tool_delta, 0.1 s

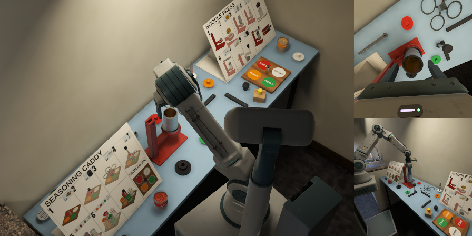R -64 1397 1148, -1 100 1, 90 0 45, 79. Base. Camera 1586, -2 78 62, 100 3 0

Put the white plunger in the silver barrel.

R518517481501505500500 B500500500
